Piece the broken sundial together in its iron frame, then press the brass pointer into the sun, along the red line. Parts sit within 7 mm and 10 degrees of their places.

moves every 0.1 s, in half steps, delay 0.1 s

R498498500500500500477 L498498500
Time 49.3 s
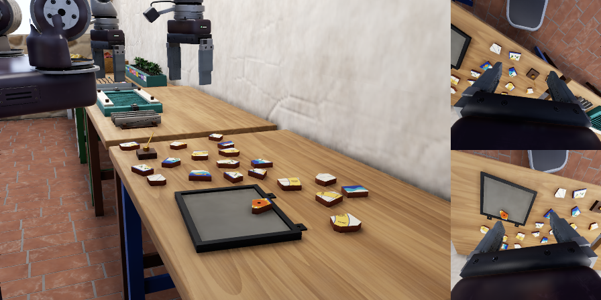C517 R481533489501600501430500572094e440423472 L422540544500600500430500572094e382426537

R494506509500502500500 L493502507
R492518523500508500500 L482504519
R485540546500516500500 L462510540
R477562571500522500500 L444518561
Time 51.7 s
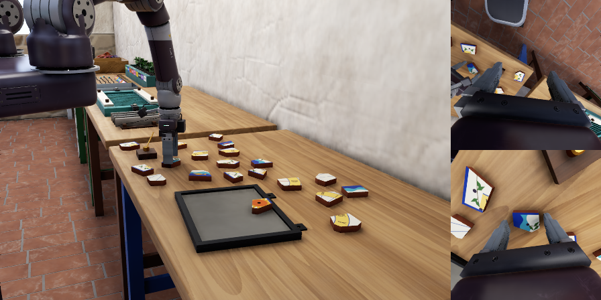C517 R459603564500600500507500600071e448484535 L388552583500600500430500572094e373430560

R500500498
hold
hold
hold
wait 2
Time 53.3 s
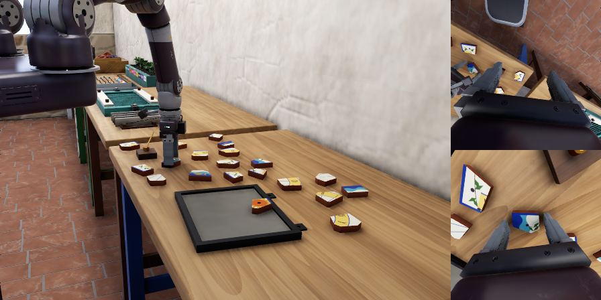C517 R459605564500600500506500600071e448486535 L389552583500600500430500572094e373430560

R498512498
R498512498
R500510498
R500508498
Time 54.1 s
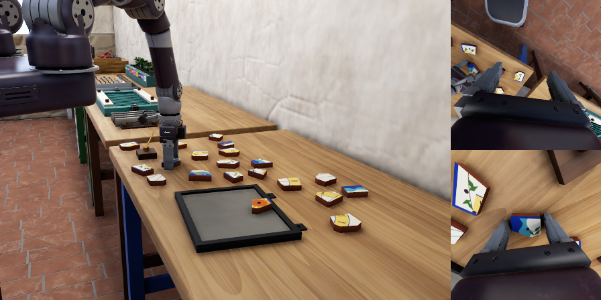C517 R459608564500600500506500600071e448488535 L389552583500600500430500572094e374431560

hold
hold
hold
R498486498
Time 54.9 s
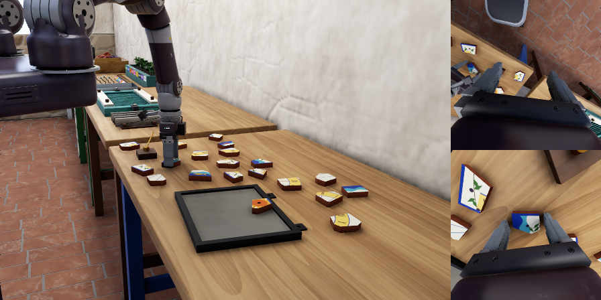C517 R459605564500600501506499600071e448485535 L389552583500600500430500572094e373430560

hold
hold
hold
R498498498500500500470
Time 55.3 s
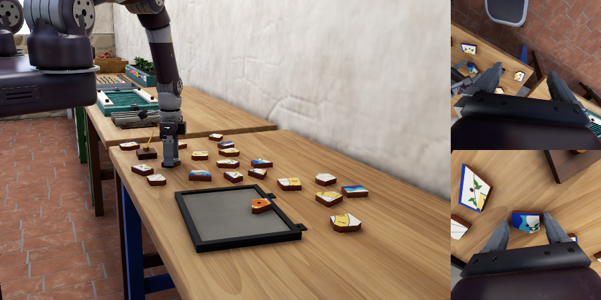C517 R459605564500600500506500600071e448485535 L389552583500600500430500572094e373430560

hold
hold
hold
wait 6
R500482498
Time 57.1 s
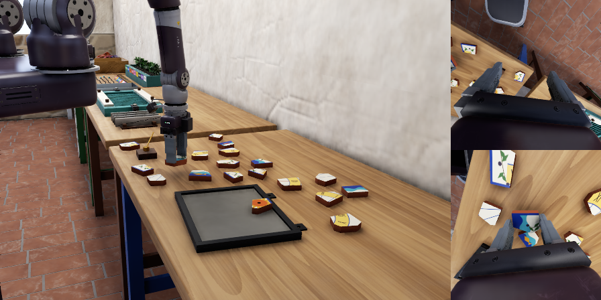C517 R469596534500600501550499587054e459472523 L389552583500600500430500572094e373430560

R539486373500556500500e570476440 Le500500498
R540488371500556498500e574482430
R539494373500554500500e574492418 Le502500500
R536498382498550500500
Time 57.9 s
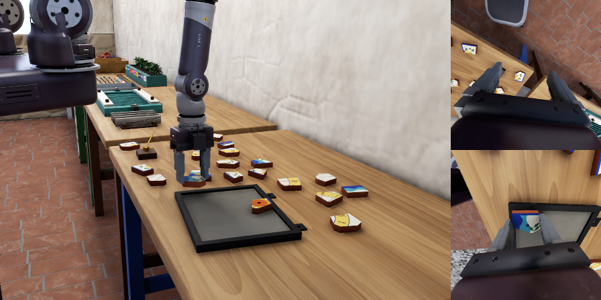C517 R482594494501600500590499544054e482468494 L389552582500600500430500572094e373430560

R501508494500502500500
R500508500
R498506500
hold
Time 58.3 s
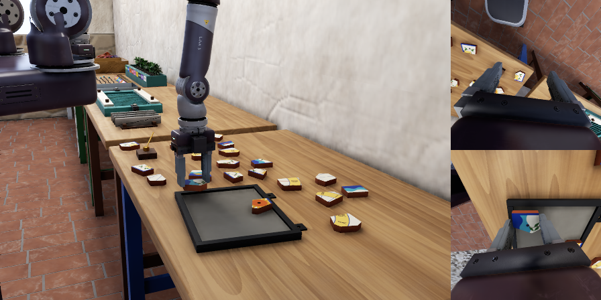C517 R483596494501600500590499544054e483469494 L389552583500600500430500572094e373430560

R498500498
hold
hold
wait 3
R498498502
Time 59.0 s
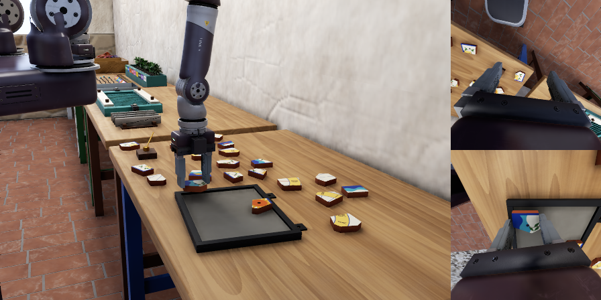C517 R483596494501600500590499543054e483470494 L389552583500600500430500572094e373430560

hold
hold
hold
R498500498
R501500496500502500500
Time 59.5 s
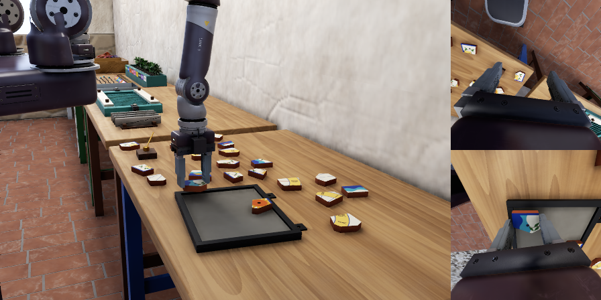C517 R483597494501600500590499543054e483470494 L389552583500600500430500572094e373430560

R501502496
R498506498
R498510500
R498510500
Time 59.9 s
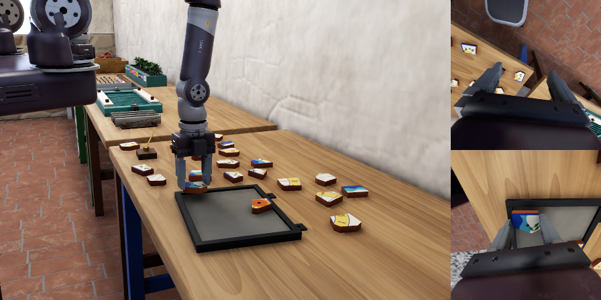C517 R483598494501600500590499543054e483471494 L389552583500600500430500572094e373430560

R498510500
R498510498
R498510498
R498508500
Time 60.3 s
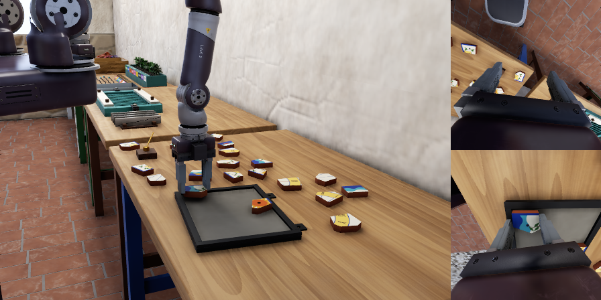C517 R483601494501600500590499543054e484474494 L389552583500600500430500572094e373430560

R496508499
R496504501
R496500501
R496498501
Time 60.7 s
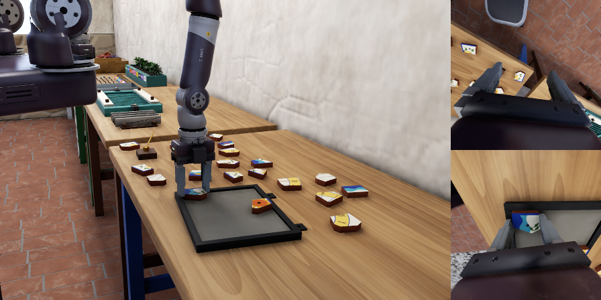C517 R482602494501600500590499543054e484475495 L389552583500600500430500572094e373430560

hold
hold
R498498500500500500510
R498498500500500500507
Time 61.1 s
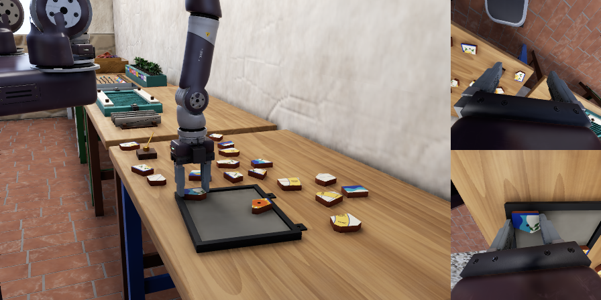C517 R482602494501600500590499543062e484475495 L389552583500600500430500572094e373430560

hold
R500492500
R500484500
R498484500
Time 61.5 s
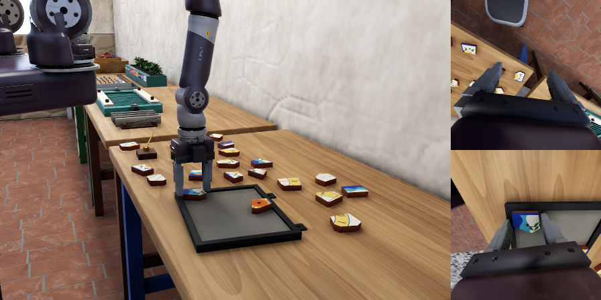C517 R482601494501600500590499543061e484474495 L389552583500600500430500572094e373430560

hold
hold
hold
R490492512500498500495
R477488528500496500500
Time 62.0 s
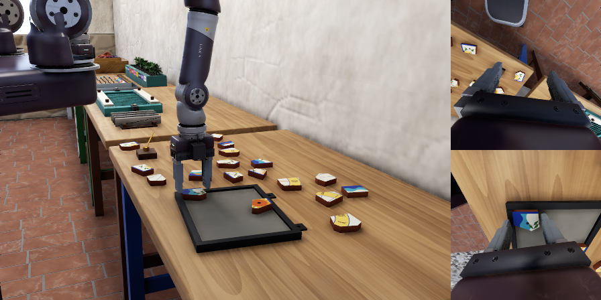C517 R482600494501600500590499543061e483473496 L389552583500600500430500572094e373430560

R456490551500492500500
R440494570500488500500
R432498585500486500500
R429500589502486500500
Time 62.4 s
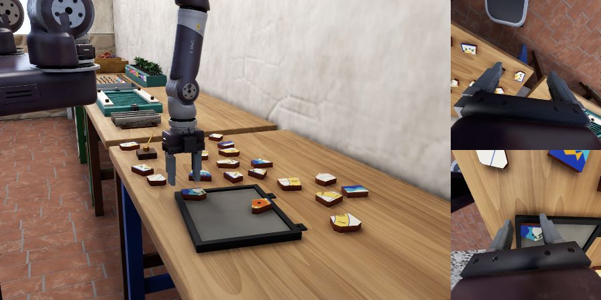C517 R471598509501600500587499550056e472471511 L389552583500600500430500572094e373430560

R429506589502486500500
R429512589502486500500
R431510589502486500500
R431504587502484502500
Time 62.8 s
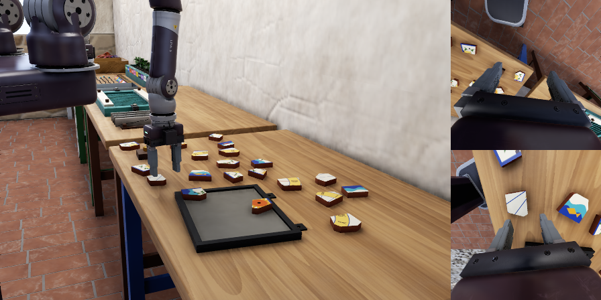C517 R457600526501600500582499557056e454473526 L389552583500600500430500572094e373430560

R436500582502486502500
R444500571502488500500e435506521 Le500500498
R460504550e455510510
R476506530500496500500e473512505 Le496504497
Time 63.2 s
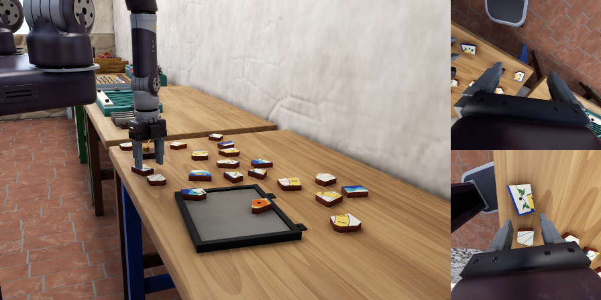C517 R444601543500600501576499565056e440475531 L388552583500600500430500572094e373431559

R490512512e489516504 Le498500502
R497518504502498500500e498520502 Le501500504
R500518498
R500512498
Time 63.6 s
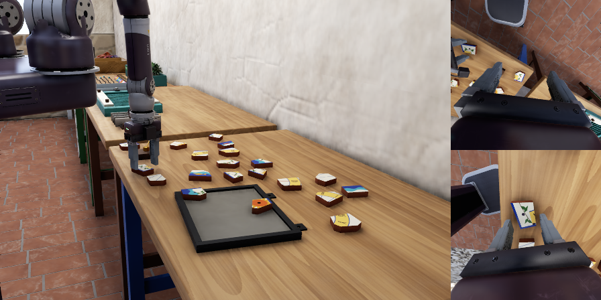C517 R442604545500600501575499566056e439478532 L389552583500600500430500572094e373431559

R500506498
R498502498
hold
R500500498
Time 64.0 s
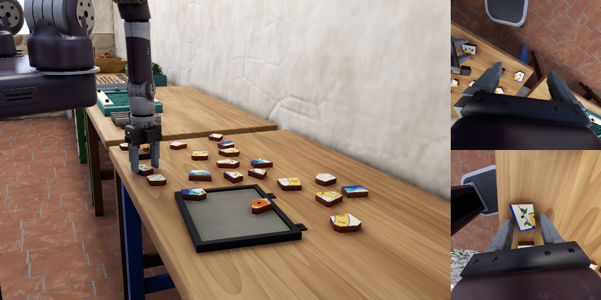C517 R442605545500600501575499566056e439479532 L389552583500600500430500572094e373431559

hold
hold
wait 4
R501498496
hold
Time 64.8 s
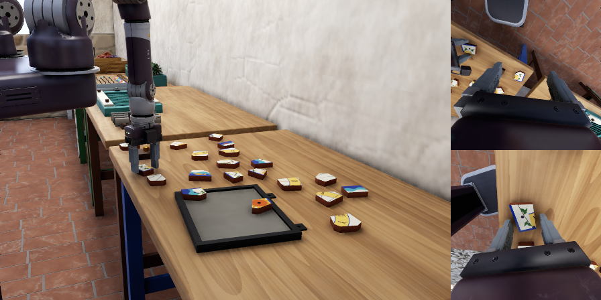C517 R443605545500600501575499566056e439480532 L389552583500600500430500572094e373431559

hold
hold
R498498498500500500469
hold
hold
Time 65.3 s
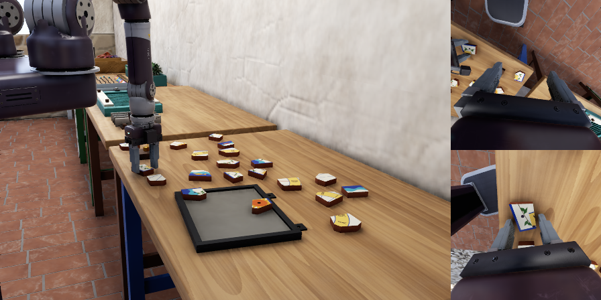C517 R442605545500600501575499566038e439479532 L389552583500600500430500572094e373431559

hold
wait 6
R500482498
R501464496500498500500e502466500 Le500500502
R507458485500486500500
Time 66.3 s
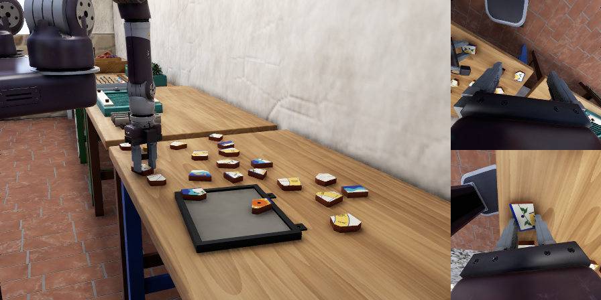C517 R443603545500600501575499566038e439476532 L389552583500600500430500572094e373431559

R516462466500470500500
R531476443500444500500e531476463 Le500500502
R547490423500420500500e543490441 Le500500502
R560498415498406500500
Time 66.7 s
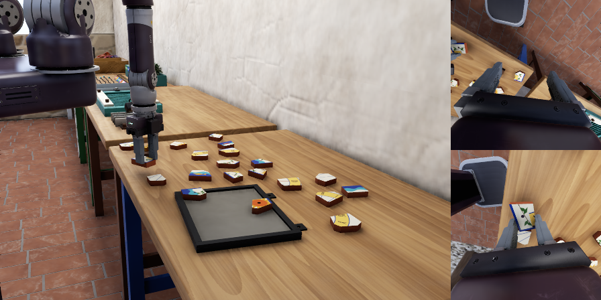C517 R447597536500600501552499585038e445471525 L388552583500600500430500572094e373431559

R570496417498402500500
R577490425498402500500
R584486432500400500500
R592488440498400498500
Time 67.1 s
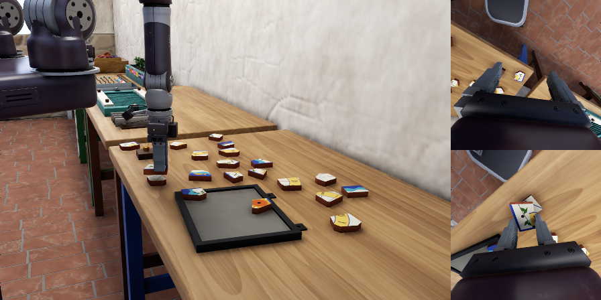C517 R464595518499600501475499597038e460469511 L389552583500600500430500572094e373431559

R601494447499400496500
R608498455498400498500e581502456 Le500500502
R615498460498400498500e579504455 Le502500498
R624498468498400498500e569510454
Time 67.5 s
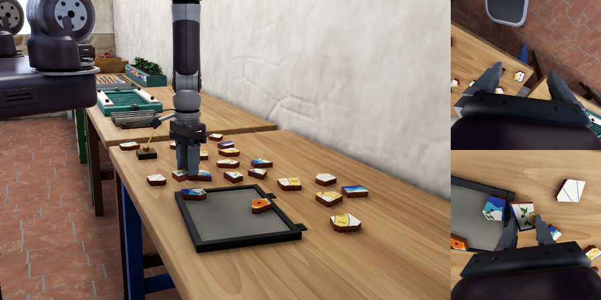C517 R483595509500600501423500564038e477469503 L389552583500600500430500572094e373431560

R639498472500392500500e551522442 Le500500502
R648496478500386502500
R643494487502394502500
R597494493502430500500
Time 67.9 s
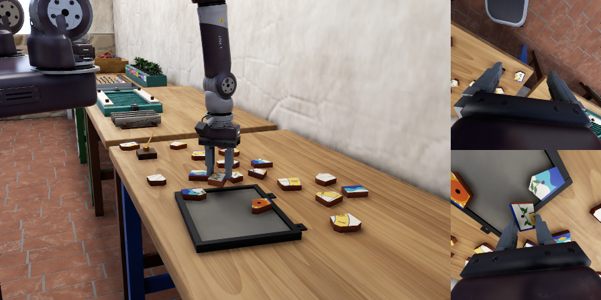C517 R507594505500600500400500505038e486473493 L389552583500600500430500572094e373430560

R549496497500466498500
R520500502500484498500
R506506503
R498508500
